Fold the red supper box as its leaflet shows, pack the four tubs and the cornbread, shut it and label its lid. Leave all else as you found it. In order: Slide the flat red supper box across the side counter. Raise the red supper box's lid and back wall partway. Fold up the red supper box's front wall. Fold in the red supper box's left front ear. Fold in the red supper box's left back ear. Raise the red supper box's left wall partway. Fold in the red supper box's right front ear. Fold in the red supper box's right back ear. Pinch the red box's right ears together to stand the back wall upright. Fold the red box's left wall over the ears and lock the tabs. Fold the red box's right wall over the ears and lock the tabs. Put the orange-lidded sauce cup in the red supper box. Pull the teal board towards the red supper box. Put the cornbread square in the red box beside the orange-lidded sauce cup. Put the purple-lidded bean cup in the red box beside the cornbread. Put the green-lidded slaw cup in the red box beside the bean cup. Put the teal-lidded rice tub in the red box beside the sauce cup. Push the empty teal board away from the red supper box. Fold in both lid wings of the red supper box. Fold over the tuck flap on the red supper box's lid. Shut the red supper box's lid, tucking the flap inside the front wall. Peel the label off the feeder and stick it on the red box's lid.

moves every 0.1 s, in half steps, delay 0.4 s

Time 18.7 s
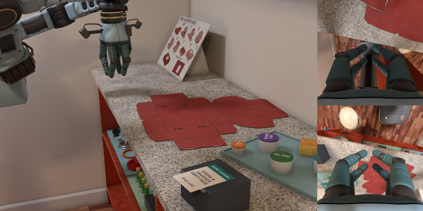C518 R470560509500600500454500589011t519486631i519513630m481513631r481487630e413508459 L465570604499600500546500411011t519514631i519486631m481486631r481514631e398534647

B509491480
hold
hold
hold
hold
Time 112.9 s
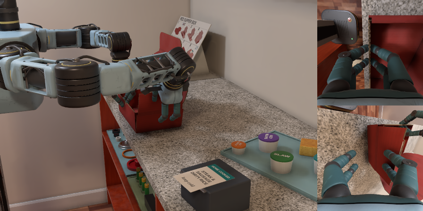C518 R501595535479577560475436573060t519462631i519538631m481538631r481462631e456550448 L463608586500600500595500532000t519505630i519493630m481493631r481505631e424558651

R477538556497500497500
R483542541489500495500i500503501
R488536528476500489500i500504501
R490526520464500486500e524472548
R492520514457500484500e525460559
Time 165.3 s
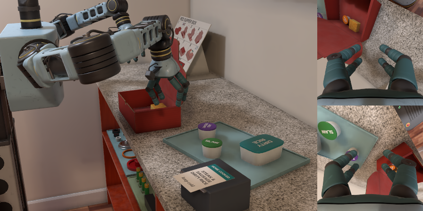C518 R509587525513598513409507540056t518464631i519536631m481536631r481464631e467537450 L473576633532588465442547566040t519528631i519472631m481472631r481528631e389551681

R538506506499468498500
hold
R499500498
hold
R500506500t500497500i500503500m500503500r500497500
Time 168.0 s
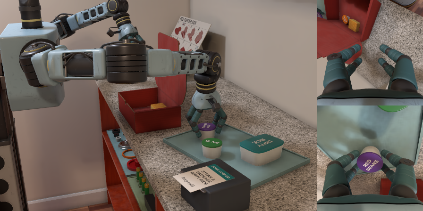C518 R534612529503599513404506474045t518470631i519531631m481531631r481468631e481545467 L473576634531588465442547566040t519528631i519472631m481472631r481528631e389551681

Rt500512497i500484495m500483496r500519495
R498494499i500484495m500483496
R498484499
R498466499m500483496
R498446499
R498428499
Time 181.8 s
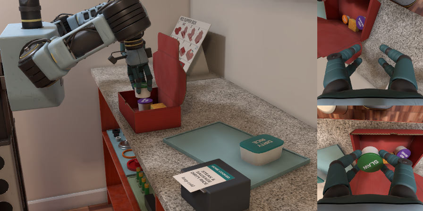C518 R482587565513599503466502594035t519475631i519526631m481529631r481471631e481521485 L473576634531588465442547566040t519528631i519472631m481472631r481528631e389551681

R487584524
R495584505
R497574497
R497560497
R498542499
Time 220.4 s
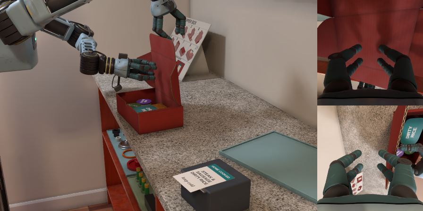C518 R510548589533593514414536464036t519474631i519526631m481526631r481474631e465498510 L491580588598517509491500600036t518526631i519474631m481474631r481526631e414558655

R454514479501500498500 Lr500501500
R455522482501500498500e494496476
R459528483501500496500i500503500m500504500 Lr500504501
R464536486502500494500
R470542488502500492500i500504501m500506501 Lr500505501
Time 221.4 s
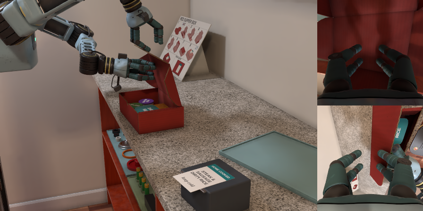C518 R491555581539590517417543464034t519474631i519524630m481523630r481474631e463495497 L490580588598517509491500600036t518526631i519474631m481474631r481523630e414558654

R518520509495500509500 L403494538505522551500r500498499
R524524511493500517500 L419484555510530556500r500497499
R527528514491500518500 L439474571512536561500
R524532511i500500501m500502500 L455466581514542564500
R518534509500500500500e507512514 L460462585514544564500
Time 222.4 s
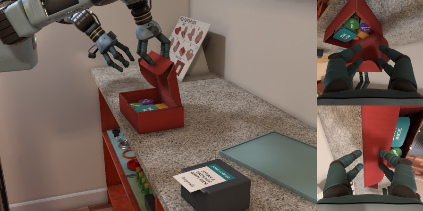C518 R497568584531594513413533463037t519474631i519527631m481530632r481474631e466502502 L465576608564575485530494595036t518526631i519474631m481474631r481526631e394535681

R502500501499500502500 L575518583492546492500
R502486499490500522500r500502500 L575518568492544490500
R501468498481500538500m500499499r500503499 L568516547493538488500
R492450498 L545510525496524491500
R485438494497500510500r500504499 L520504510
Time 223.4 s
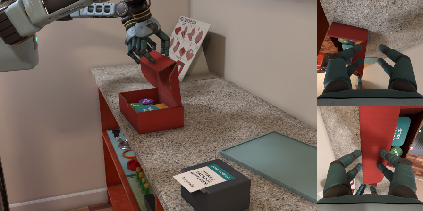C518 R496563583532594513414535463038t519473631i519527631m481526631r481474631e465499501 L483577635538580453579498561036t518526631i519474631m481474631r481526631e389532684

R567494375520504518500i500501500
R565494375519506520500
R562498378519506520500
R562512386523506523500e482540445
R561534398526506526500e488542461
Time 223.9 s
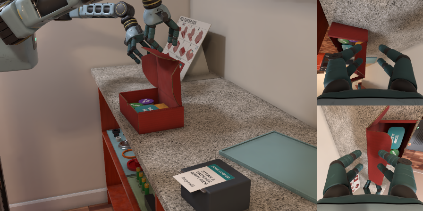C518 R505553568524595522411530467036t519474631i519526631m481526631r481474631e462499488 L483577635538580454579498561036t518526631i519474631m481474631r481526631e389533684

R552566425529508529500e496546478
R540594453533508530500e509554496
R530610475533508530500
R523608485532508527500
R513574491522506518500
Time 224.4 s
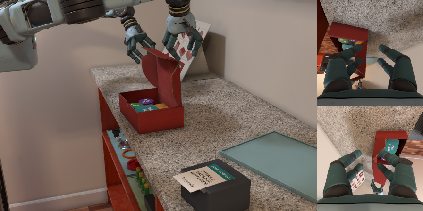C518 R519556543508592539405518476036t519474631i519526631m481526631r481474631e458510471 L483577635538580454579497561036t518526631i519474631m481474631r481526631e389533684

R505536497510504509500
hold
hold
hold
hold
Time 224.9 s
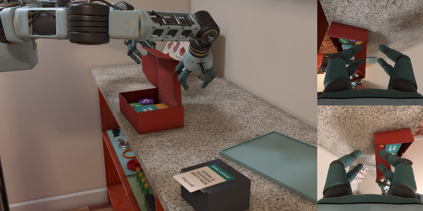C518 R525577538492580559402503483036t519474631i519526631m481526631r481474631e460522472 L483577635538580454579497561036t518526631i519474631m481474631r481526631e389532684

hold
R492500514501498498500t500494499i500506500m500507500r500493500 L513500483502508499500t500506500i500494500m500493500r500506500
R486500527501498496500t500494499 L528500466503514497500
R480500536502496494500t500495500 L538500452503518497500
R478500535 L534502451501516496500i500497500
R469500531501496498500 L516500455501512498500m500499500
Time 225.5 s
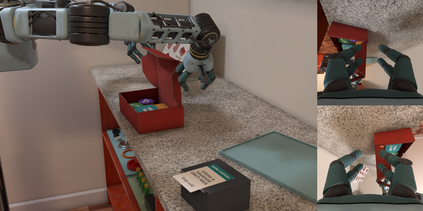C518 R525577538492580559401502483036t519474631i519526631m481526631r481474631e460523473 L483577635538580454579497561036t518526631i519474631m481474631r481526631e389532684

R464500525499494502500e498494499 L498500460500508500500e522500487
R460498524499492502500e501492502 L492498462499508502500e517496490
R464498527499490502500 L493498459499508502500e520494489
R468498533499490502500 L498498456499508502500
R474500536499490502500m500501501 L504498455500508500500
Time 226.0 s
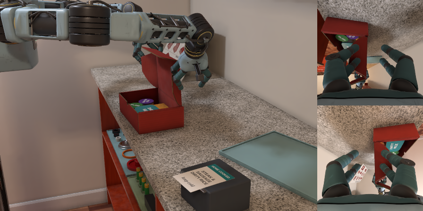C518 R522578545493580559402505481048t519467631i519532631m481532631r481468631e460523472 L490578626534580451586495552048t518532631i519468631m481468631r481532631e398534679

R479498540500490500500 L510500457500510500500m500498501
R483498539500492500500m500502501 L512500462500508500500m500497501
R488498528 L509500474500506500500m500497501
R492500514500498500500
Rm500502500 Lm500498500
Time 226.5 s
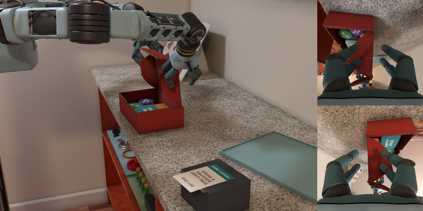C518 R514578551488581558403504474048t519467631i519532631m481531631r481468631e461522473 L489578617530581449589496546048t518532631i519468631m481469631r481532631e403533676

L498498499
hold
Lm500499500
R494500498501500498500 L494500498501500496500
R476504496506500487500 L478506490504500486500
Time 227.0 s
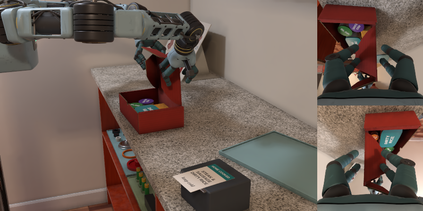C518 R512578557485581557405504470048t519467631i519532631m481533631r481468631e462522476 L491578611527581448591497542048t518532631i519468631m481467631r481532631e407534673

R457510490509502475500 L459512483509500475500m500501500
R445516487513502468500e452500431 L448518478513500468500
R444522485513500466500m500499500e451508435 L446522479513500466500
R448530484513500466500e453514444 L451532481513500466500
R453538483511498468500r500502500e453516450 L455538484513502468500
R459538483504492470500 L458538488518510474500r500497500
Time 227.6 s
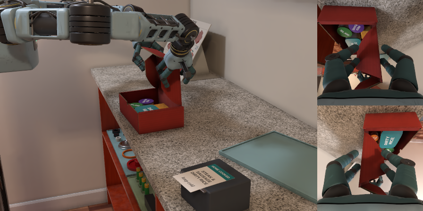C518 R510579556491580559405511471048t519467631i519532631m481534631r481467631e459523471 L489579610533580450590489542048t518532631i519468631m481466631r481532631e403534676

R466534480495484472500 L460532493523518483500
R477524479480474476500r500504500 L468524502532526496500r500496500
R484512481468466479500 L476512506537532508500m500501499r500495500
R492504485459464483500m500499500r500505500 L484506506540536513500
R495498486461468485500r500506500 L490502506538534514500r500494500
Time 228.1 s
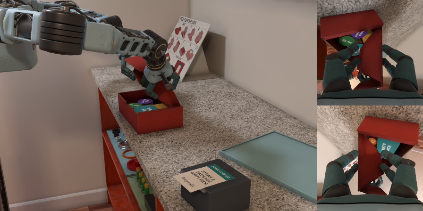C518 R499586552511574566412538472048t519467631i519532631m481533631r481465631e448525457 L478586606552574458584462538048t518532631i519468631m481467631r481535631e394536681

R503488472472490490500 L493500502526522509500
R508472456483510493500r500506500 Lr500494499
R500440461489522495500 Lr500494499
R487412478489522493500r500501500 Lm500502500
R479394494489520493500r500498500 Lr500493499
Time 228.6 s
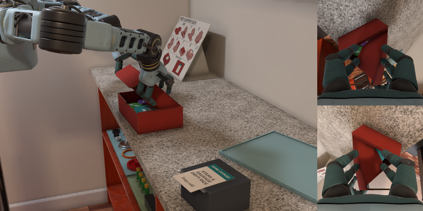C518 R496589548510586550429541443048t519467631i519532631m481533631r481466631e449524458 L474589607541586468591458505048t518532631i519468631m481467631r481534631e398533679

R473396507489520493500r500497500 Lm500502501
R462418531489522495500e519462522
R451448557487524494500
R443480580488524492500 Lr500493500
R440504591489522493500
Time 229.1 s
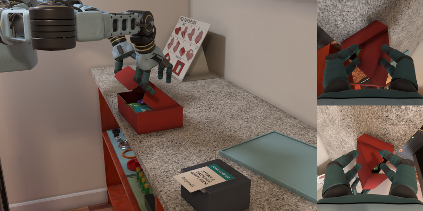C518 R496575541520590539425540447048t519467631i519532631m481532631r481470631e444521455 L473589607538588472592460499048t518532631i519468631m481467631r481533631e400531678

R439516595491520494500
R436520597491520494500
R439518595491520494500
R443516588493518494500e546470629 Lm500502499r500494499
R461512558e524478587
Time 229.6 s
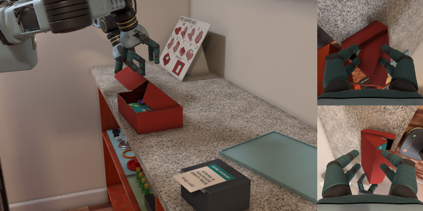C518 R486565553531592526418539458048t519467631i519532631m481532631r481468631e453512465 L473589607538588472592460499048t518532631i519468631m481467632r481533631e400532678

R479506525499504498500e509490542
Lr500494499
hold
R499498498
hold
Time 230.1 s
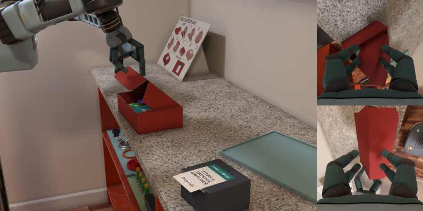C518 R474569573538591515415541467048t519467631i519532631m481532631r481468631e465505491 L473589608538588472592460499048t518532631i519468631m481468631r481532631e400531678

Lm500501500
R493512496
R486530492501498496500
R488542492502498494500
R495542496
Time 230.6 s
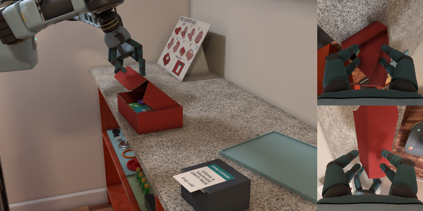C518 R474569574538591515415541467048t519467631i519532631m481532631r481468631e466505492 L473589608538588472592460499048t518532631i519468631m481468631r481532631e400531678

R504536501
R512532503501498498500
R515528504
R515530504500500500500 Lr500495499
R515530506499500502500 Lm500501501
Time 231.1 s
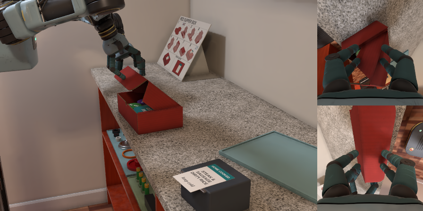C518 R472576573540590516416543467048t519467631i519532631m481532631r481468631e466508492 L473589608538588472592460499048t518532631i519468631m481468631r481532631e400531678

R513532506
R506538502503500497500 L492494514499500502500
R495548496506500487500 L481486538498496501500r500499500
R485548494505500491500i500501501 L475480553492478508500r500503501
R483540495498500506500e504514509 L475480553481456516500m500500499r500504501
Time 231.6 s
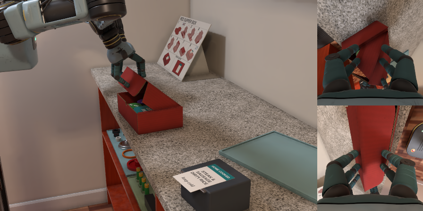C518 R476583574540590516416543466049t519467631i519532631m481532631r481468631e468511494 L473589608538588472592460499048t518532631i519468631m481468631r481530631e400531678

R487528494489500526500t500501500 L480482544473438522500m500499499
R493514496482500543500i500499500 L485484533470428525500r500503500e472492513
R497506497477500554500 L487488525470424527500e478490511
R499506498477500560500t500505500i500494499m500495499r500507500 L488490520469424529500r500501500
R497514497478500558500t500508499i500491498m500491498r500512499 L491490518467424528500
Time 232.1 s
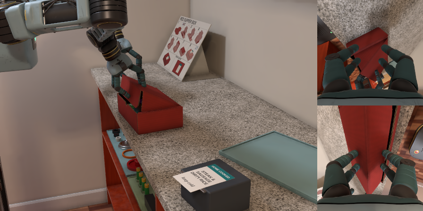C518 R475592574543589517418546467051t519467631i519534631m481533631r481467631e469516495 L469586615538588472593464512048t518532631i519468631m481469632r481530631e393530682

R491528495482500551500r500511499 L491490516468424527500
R483548493486500538500m500495499 L491490516468424527500
R478566490492498523500t500509500i500496499m500496499r500513499e505528518 L489490516468426527500
R501500498500500500500t500511501i500496500m500496500r500514500 L504502495508520494500
Ri500495499m500495499r500517500 L509508490
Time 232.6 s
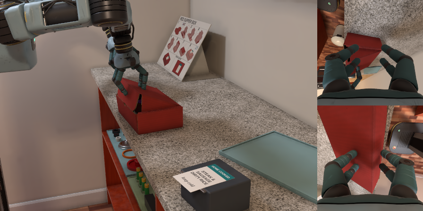C518 R474591574510599504408511463048t519464630i519529631m481529631r481464630e469516498 L466583622536589472573492568048t518532631i519468631m481468631r481532631e387529685

Rt500514500i500495499m500495499r500519499
Rt500510499i500492498m500491498r500514498
R495504496498500506500
R495502496
R497502497
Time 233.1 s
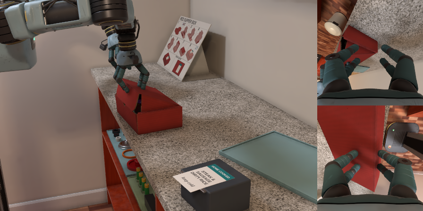C518 R474590574505600502407506464040t519468630i519525630m481525630r481469630e469515499 L465583623535589471559503581048t518532631i519468631m481468631r481532631e386530685

R499500498
R499498498
R497498497501500498500t500505499i500494499m500493498r500508499
R495500495507498483500t500502500i500497499m500496499r500503500
R494502492512496470500t500499501i500499500m500498500r500500501
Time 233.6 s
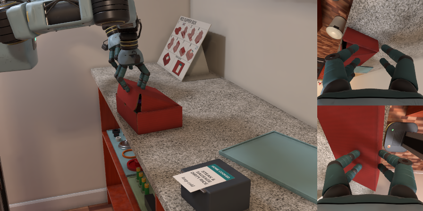C518 R475589574503600501407504463039t519470630i519525630m481526630r481472630e469515499 L466583623535589471562501579048t518532631i519468631m481468631r481532631e386530685

R492502492516496463500i500501500m500501500r500498500
R492502492517498461500t500497501i500506501m500505501r500495501
R491504494517500459500t500495500i500509501m500509501r500493501
R493504496516500465500i500509501m500509501
R494504498510500478500i500507501m500507501
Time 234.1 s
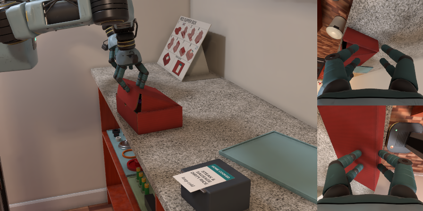C518 R474589574512599505408513463035t519474630i519524630m481525630r481475630e469514497 L466583623535589471562501579048t518532631i519468631m481468631r481532631e386529685

hold
Rm500502500
hold
R500500500501500498500i500499500m500499500
R506506502502500492500m500498500
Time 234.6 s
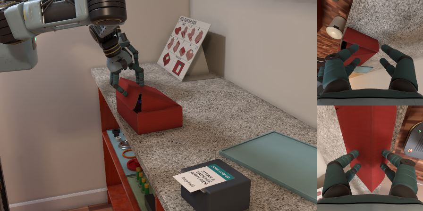C518 R474590573538591516416542465050t519468631i519534631m481534631r481468631e468514494 L466583623535589471562501579048t518532631i519468631m481468631r481532631e386529685

R510512503506500487500i500498500
R510510503505500489500i500497500m500497500
R506506502m500496500
Ri500497500
Rm500497500
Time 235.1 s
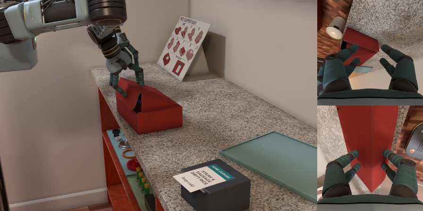C518 R474590573540590517417544466052t519468631i519536631m481536631r481468631e468514494 L466583623535589471562501579048t518532631i519468631m481468631r481532631e386529685

hold
Ri500498499 L505500497
Ri500498499 L545506496498498499500
Rm500498499 L588512491498496499500
L619516489498496499500
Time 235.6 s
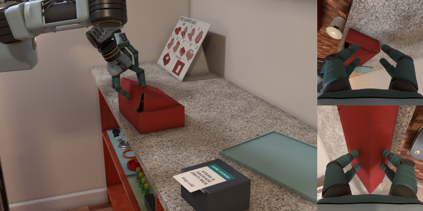C518 R475591574544588519419548467049t519468631i519533631m481533631r481468631e469515495 L466583623535589471562501579048t518532631i519468631m481468631r481532631e386529685

Ri500499500 L628518485497494497500
L630518486497494495500
R498500499m500499500 L628518487497494495500e588514429
L625520484497494495500e589514416
L620526477497494495500e586514405
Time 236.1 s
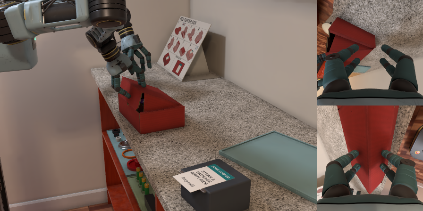C518 R475591574545588519419548466048t519468631i519532631m481532631r481468631e469515495 L481585622535589470561502579048t518532631i519468631m481467631r481532631e396531681

Rm500499501 L603540464499494496500
Ri500500501 L580552451
Rm500500501 L556562440501496496500
L539570434
L529572431
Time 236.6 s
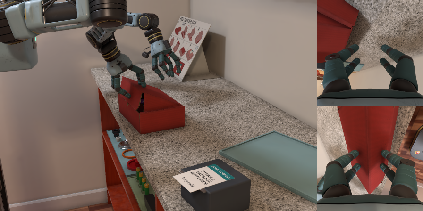C518 R475591574545588519419548467048t519468631i519532631m481532630r481468631e469515495 L510591618537587469558504581048t518532631i519468631m481467631r481532631e416535664

L520570433
L503552449
L488530470
L485512488
hold
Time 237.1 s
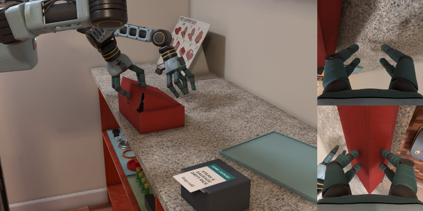C518 R475591574545588519419548467048t519468631i519532631m481532631r481468631e469515495 L522606604538587469557504582048t518532631i519468631m481467631r481532631e427542641

Ri500500499m500500499 L494500500
hold
hold
hold
R499500502
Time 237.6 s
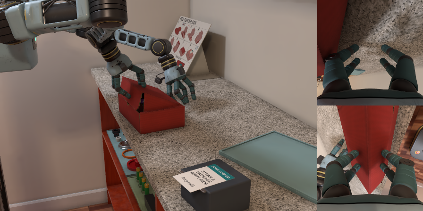C518 R475591574545588519419548467048t519468631i519532632m481532631r481468631e469515495 L521612599539587470556503583048t518532631i519468631m481467631r481532631e428545636

R503498503
R507498504
R509498505i500500501m500499501
R509500505i500499501
R507500504
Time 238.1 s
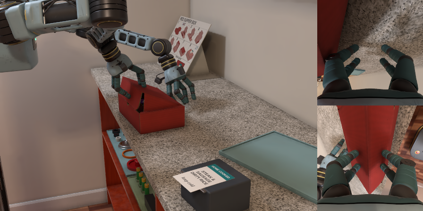C518 R476591574544588519419548467049t519468631i519533631m481533631r481468631e469515495 L521612598539587470556503583048t518532631i519468631m481467631r481532631e428545636

R505500504
Ri500498500
R501500502m500497500
Ri500497500
Li500500501
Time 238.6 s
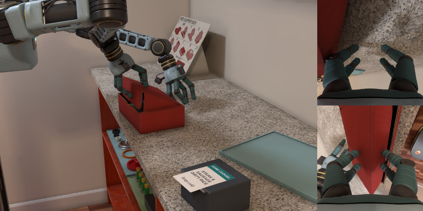C518 R477591574544588519419548467050t519468631i519534631m481534631r481468631e469515495 L521612599539587470556503583048t518532631i519468631m481467631r481532631e428545636

hold
Ri500497499m500497499
R498502499
R494510498 Li500500499
R490518497m500498500
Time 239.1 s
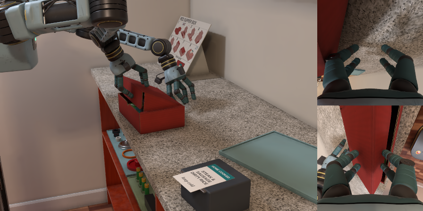C518 R478591575544588519419548467049t519468631i519533632m481533632r481468631e469515495 L521612598539587470556503583048t518532631i519468631m481467631r481532631e428545636

R488522497497498503500
R490520497496498505500
Rm500499500
Ri500499500
hold
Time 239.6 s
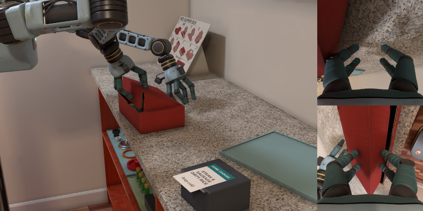C518 R477593574544588519419548466048t519467631i519531631m481531631r481467631e469516495 L521612599539587470556503583048t518532631i519468631m481467631r481532631e428545636

Rr500502500
Rt500501501 Li500499500
R498502499498500508500 Li500498501
R500500500490500522500i500499501
R502496501483500539500
R501492502479500548500t500501500r500502500 Li500499500
R499492502478500552500m500501500
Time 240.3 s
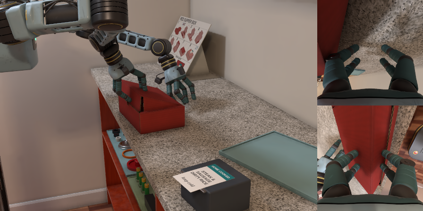C518 R476595574542589518418546465049t519467631i519532631m481532631r481467631e469517496 L521612599539587470556503583048t518532631i519468631m481467631r481532631e428546636

R498496501478500552500i500501499 Li500500499
R496502501481500549500 L499494504i500501499
R490512499487500534500t500501499 L507482514
R486522496493500519500 L511466528
R485528496498500506500e502510509 L498442545
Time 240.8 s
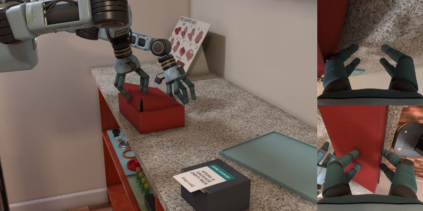C518 R476594574517598506410518462048t519468632i519532632m481531631r481468631e469516498 L521612599539587470556503583049t518532631i519467632m481467631r481532631e428545636

R486528496501500498500 L482426559
R490520497t500499500 L467418568
R494510500501500498500 L458418569497494503500e468462589
L445424566492484508500e459460590
R498502499 L428434557486470513500
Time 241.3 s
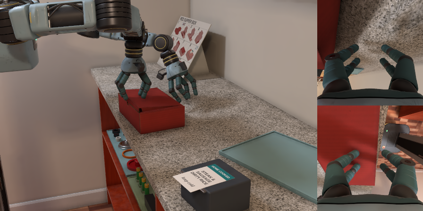C518 R474597573494600497408493461048t519469631i519533631m481532631r481467631e470520502 L523607603539587470556503583048t518532631i519468631m481467631r481532631e428543638

R498502499 L411450546478452519500
L397464536472438526500
L390476530467432528500
L389480526467430528500
L387482525467430528500e420488559
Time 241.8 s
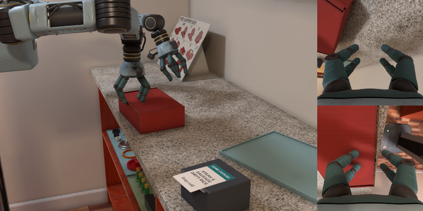C518 R473600573495600498408495461049t519468631i519533631m481532631r481468631e470520502 L513589618540587471548508587048t518532631i519468631m481467631r481532631e419535660

L388480523467430530500e417486552
L390480524467430530500e413488547
L390482524467430530500e410490540
L390482524467430530500
L399484522472438528500
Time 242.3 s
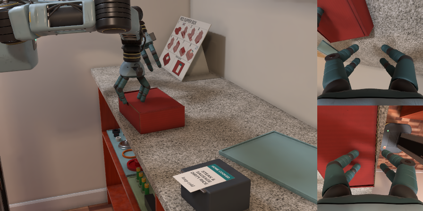C518 R473600573495600498408495461049t519468631i519533631m481532631r481468631e470520502 L490583625538588471495533594048t518532631i519468631m481467631r481532631e401532678

L434490513481460518500
L470496504491482510500
hold
hold
hold
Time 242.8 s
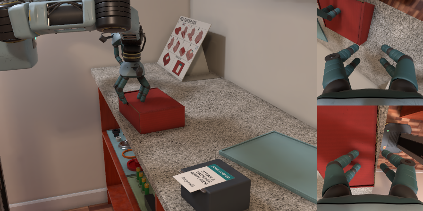C518 R473600573495600498408495461049t519468631i519533631m481532631r481468631e470520502 L465579631536588469442547566048t518532631i519468631m481467631r481532631e380529687

Rr500499500
hold
L497498497
Rr500499500
hold
